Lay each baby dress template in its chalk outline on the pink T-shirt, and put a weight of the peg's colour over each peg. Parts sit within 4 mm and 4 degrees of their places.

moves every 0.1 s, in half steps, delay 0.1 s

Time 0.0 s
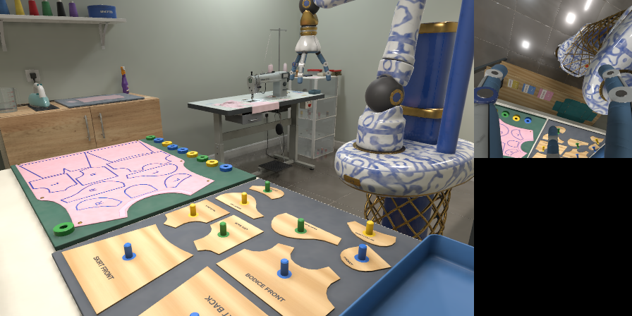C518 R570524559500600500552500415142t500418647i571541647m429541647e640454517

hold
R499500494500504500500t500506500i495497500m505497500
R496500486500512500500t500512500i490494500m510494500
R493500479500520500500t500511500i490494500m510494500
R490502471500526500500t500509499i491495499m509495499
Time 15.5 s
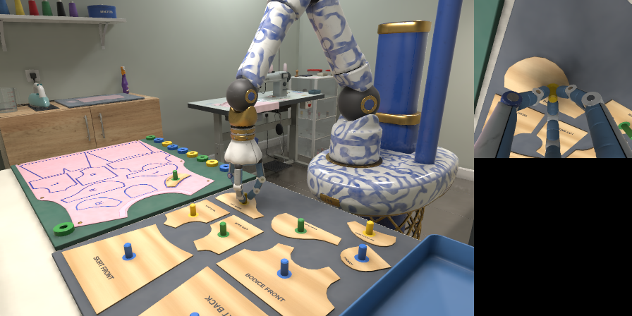C518 R507585436500600499564499423011t500486647i512507647m488507647e551461465

Rt500504498i493496496m507496496
R500498500t500507496i490494494m510494494
R500482500
R498462502500502500500i491495495m509495495
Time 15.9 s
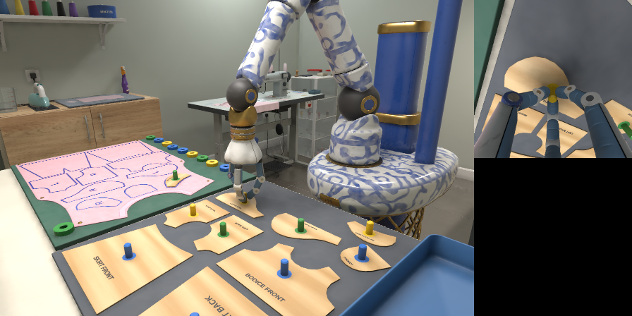C518 R507584436500600499564499423009t500487646i511506646m489506646e552460466

R489444510500508500500t500506497
R476438518500514500500
R462452530500522500500
R449472540500532500500
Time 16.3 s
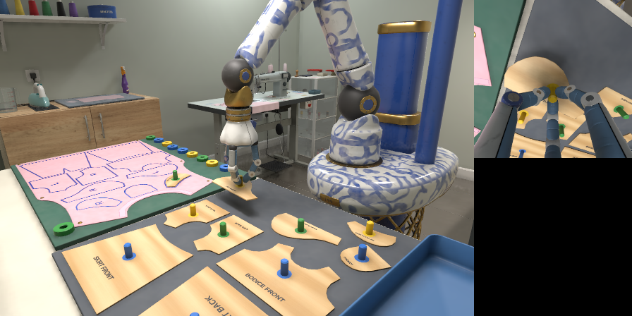C518 R502572440500600499556499417009t500487646i511506646m489506646e558457469

R442488545500536500500
R440498547500536500500
R442500545500536500500
R442500545500536500500
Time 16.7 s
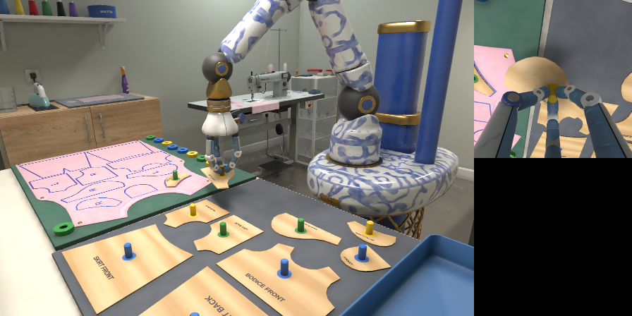C518 R489571450500600498531498405009t500487646i511506646m489506646e552460471

R444500547502536500500
R444500547502536502500
R444500545500536502500
R442500545500536502500
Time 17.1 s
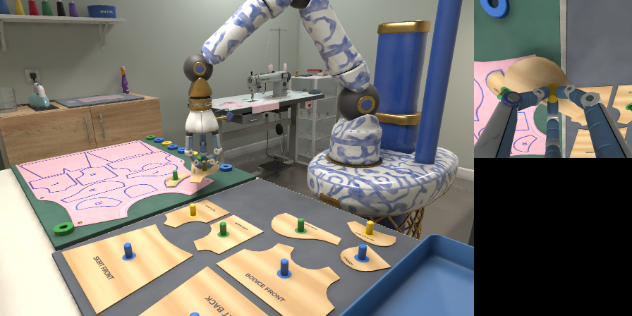C518 R477571460500600498504498400009t500487646i511506646m489506646e545464472

R442500545500534502500
R442500545500534502500
R444500545500536500500
R442498545500536502500
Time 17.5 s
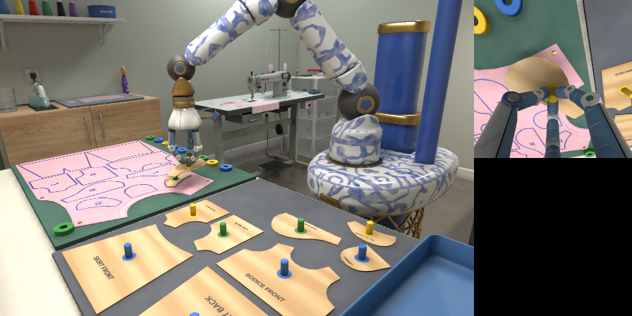C518 R465571470500600498477498403009t500487646i511506646m489506646e536469474

R442498545502536502500
R444500545502536502500
R444500545500536502500
R444500545500536502500
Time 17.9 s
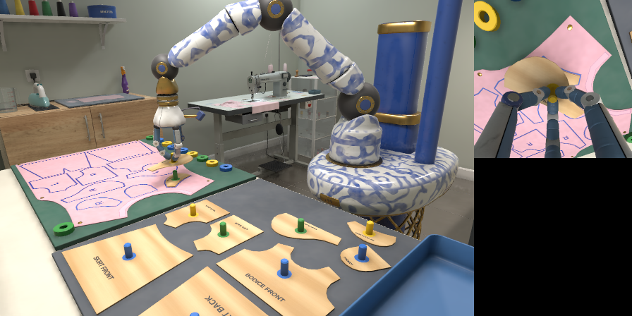C518 R452571480500600499451499413009t500487646i511506646m489506646e528477476

R442500545500534502500
R442500545500534502500
R449504540500532502500
R455512535500528502500
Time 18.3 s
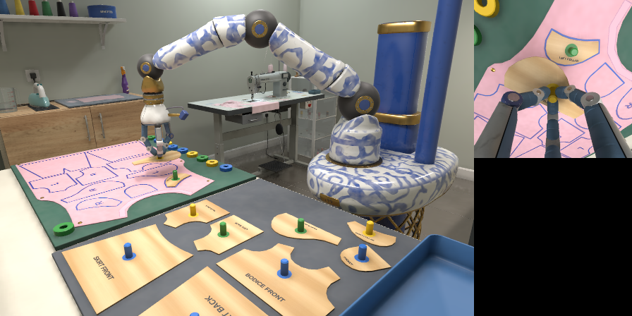C518 R440571490499600499431499428009t500487646i511506646m489506646e519489480

R469520523500520502500
R482526515500510500500
R493518507500504500500
hold
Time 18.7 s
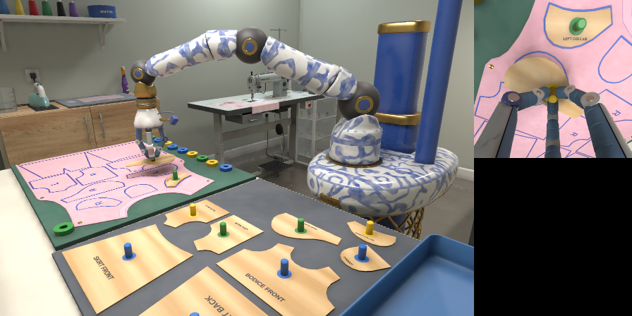C518 R435576494500600499424499435009t500487646i511506646m489506646e515496481

R502500500500500502500
hold
hold
R500524500
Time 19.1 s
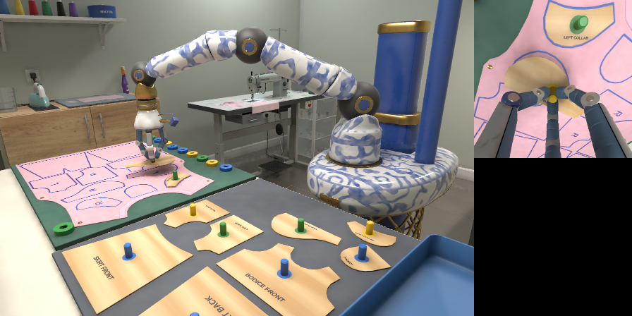C518 R436576494499600499424499435009t500487646i511506646m489506646e515496481

R502546500t500505498i494496497m506496497
R502542500t500502499i498499499m502499499
R502522500t500499500i501500500m499500500
Rt500499500i501501500m499501500
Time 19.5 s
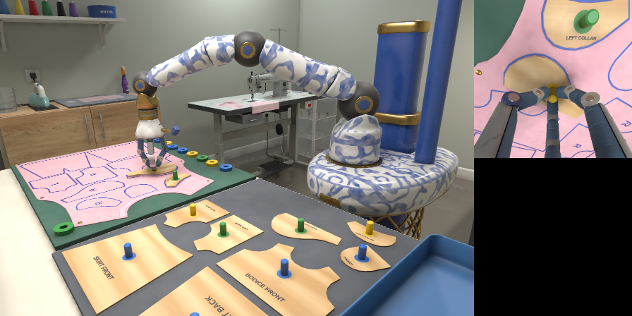C518 R436584494499600499424499435011t500486646i512507647m488506647e514498481

Rt500498500i501501500m499501500
R500500500t500498500i502501500m498501500
Rt500495500i505503500m495503500
Rm495503500
R500498500
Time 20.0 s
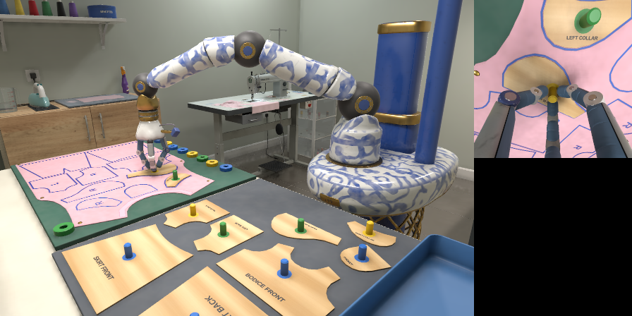C518 R436584494499600499424499435021t500481646i516509646m484509647e514498481

R502484500t500498500
R504464497i501501500m499501500
R521458481
R543462461
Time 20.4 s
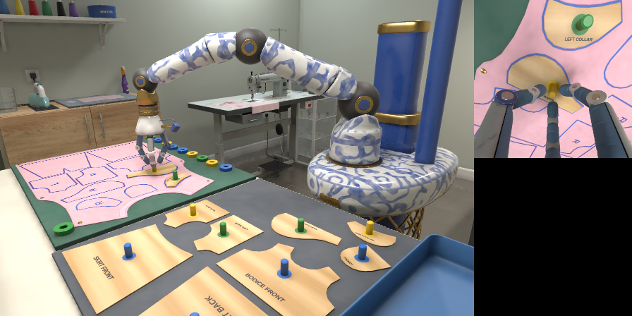C518 R438578492499600499424498435025t500479646i518510647m482510647e516493480

R560474443500498500500
R573488433
R579496430500498498500
R578498428500496498500
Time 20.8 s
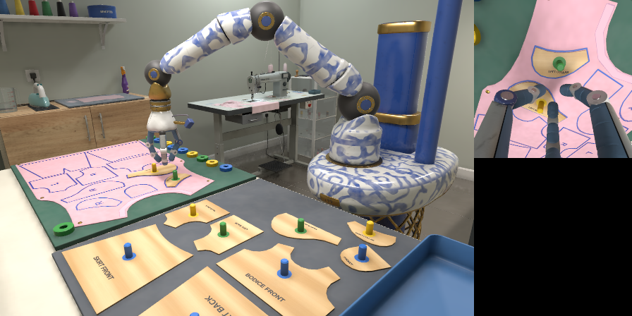C518 R452575478498600500425498434025t500479646i518510647m482510647e528478473

R576498428
R578500428500498498500
R578500428500498498500
R576500428500498498500
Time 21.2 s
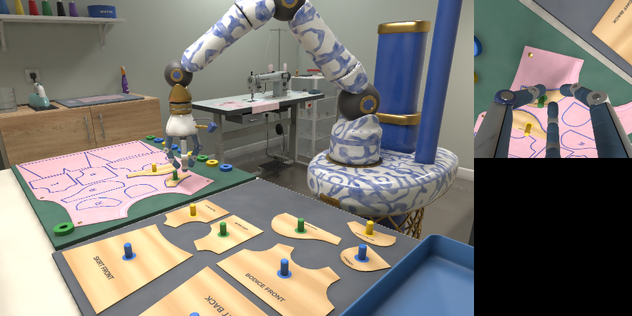C518 R469575462498600500426499433025t500479646i518511647m482510647e539468467

R576498428500498498500
R576498428500498498500
R578500428500498498500
R576500428500498498500
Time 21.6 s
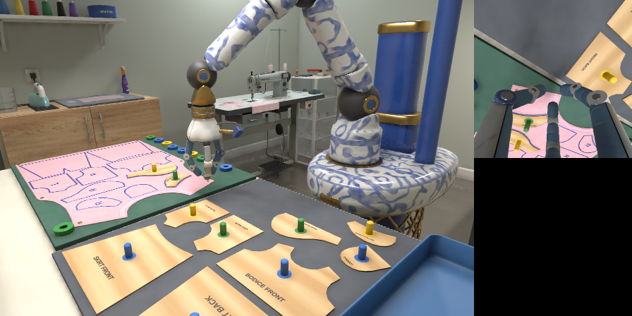C518 R486575446498600500427499432025t500479646i518511647m482510647e550462461

R576500428500496498500
R576500428
R576500428498498498500
R576500428498498498500
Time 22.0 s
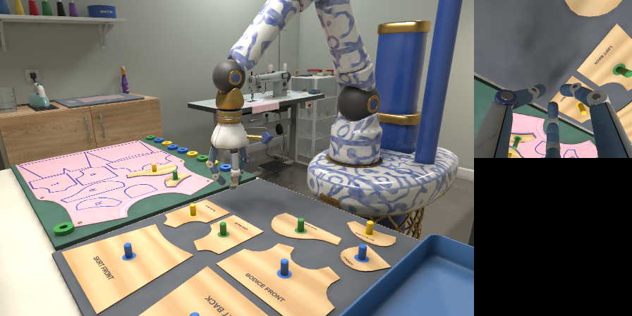C518 R503575429499600500428499430025t500479646i518511647m482510647e559458458

R576500428500498498500
R576498426500498498500
R576500428500498498500
R576500428500498498500
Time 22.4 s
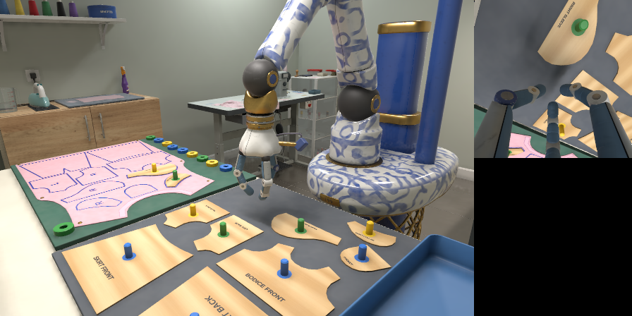C518 R520575413499600501429500429025t500479646i518511647m482510647e565457454

R576500428498496498500
R574500428
R574500428
R576500428500498500500
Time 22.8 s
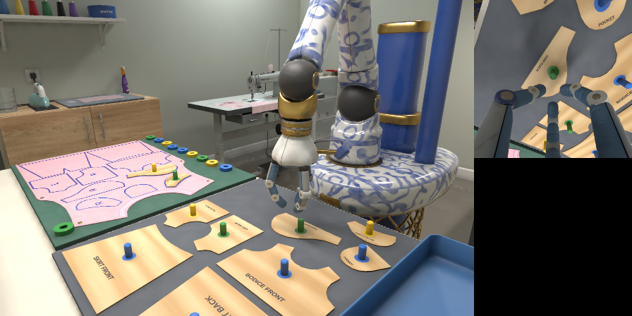C518 R536575397500600500431500428025t500479646i518511647m482510647e570457448

R576498428500496500500
R576498428
R569502433498498498500
R560504443
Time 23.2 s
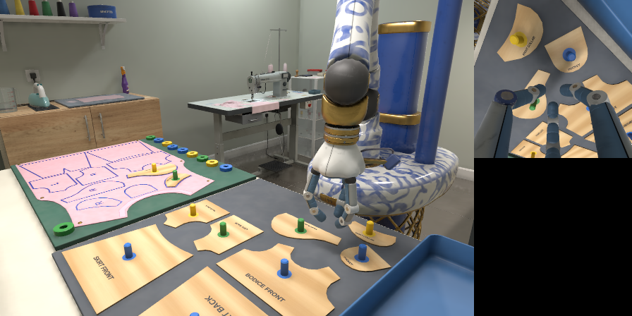C518 R553575382499600501432500427025t500479646i518511647m482510647e573460441

R544508457500498498500
R530512471
R514510486
hold
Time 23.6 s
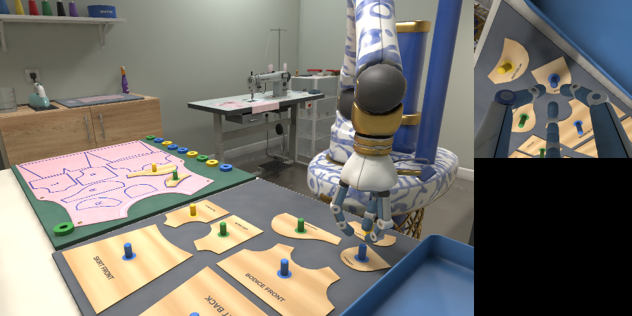C518 R560577375500600501433501426025t500479646i518511647m482510647e574462435

R500500500
hold
R500502500
R500520500498500500500
R502544502t500501500i499499500m502499500
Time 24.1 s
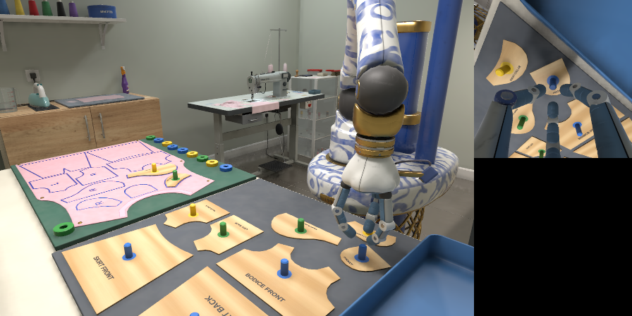C518 R560578374500600500433500426025t500479646i518511647m482510647e574463435

R502544502498500498500t500504500i496497500m504498500
R502526500
R500510500t500504500i496498500m505497500
Rt500504500i495498500m505497500
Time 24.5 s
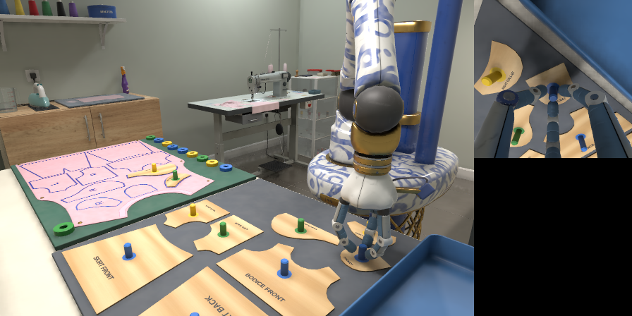C518 R561585374501600499433500426018t500482646i515508647m485509647e573465431

Rt500504500i495498500
Rt500504500i495497500m505497500
R500498500t500501500i499499499m502499499
R500484500t500503498i495497496m506497496
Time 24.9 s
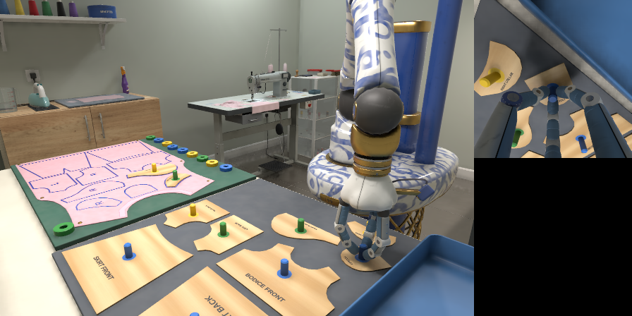C518 R561585374501600499433500426011t500486647i512507648m489506648e573465431

R498464502t500506496i491494494m510494494
R485448510500504500500t500507496i490494494
R469442521500508500500i491495495
R444454534500514500500
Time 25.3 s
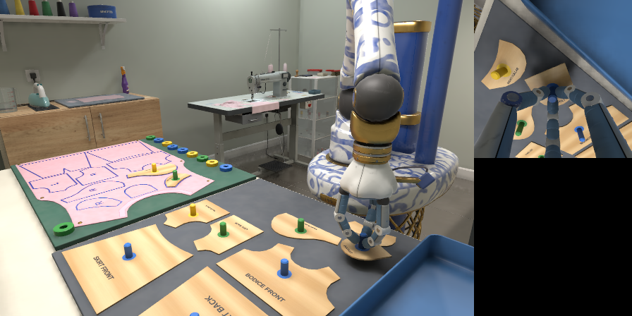C518 R558577376501600499431500428009t500486646i511506646m490505646e574461438

R426472547502520500500t500506498i492496496m508496496
R415488555502522500500t500504498i494497497m506497497
R413496557500520500500
R413498557500522502500i494496497
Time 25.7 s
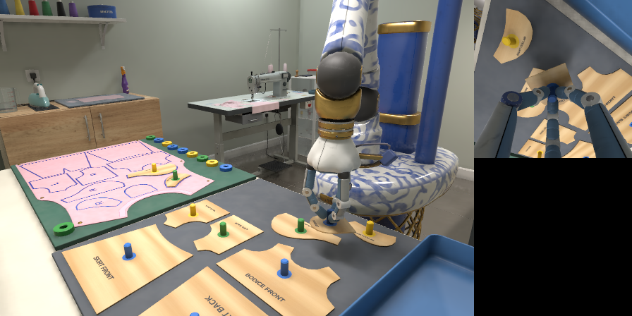C518 R542571387501600499422500438009t500486646i511506646m490505646e570458445

R413500557502522502500
R413500557502522500500
R411500558500522500500
R413500555500522502500
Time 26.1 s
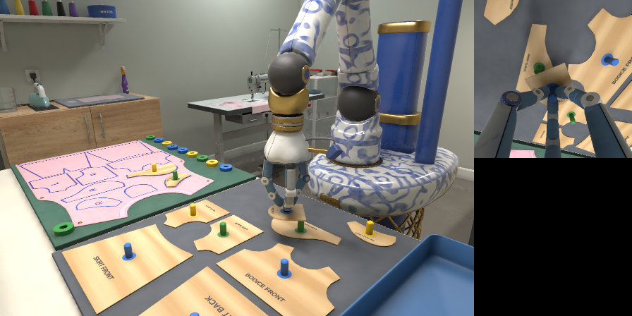C518 R523571399501600499412500452009t500486646i511506646m490505646e565459449

R413500555500522502500
R413498555500522502500
R413500557500522502500
R413500557502520500500
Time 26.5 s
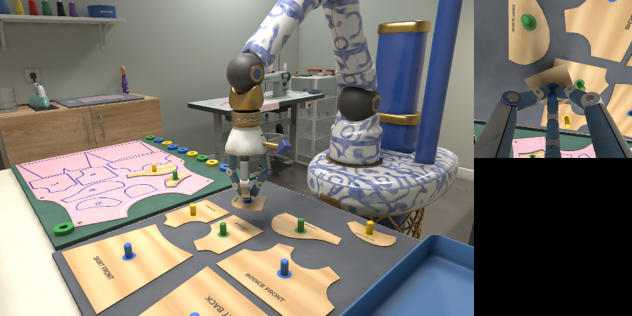C518 R504571412500600499405500467009t500486646i511506646m490505646e557461450

R413500557502520500500
R413500555500522502500
R413498555500522502500
R413498557500522502500
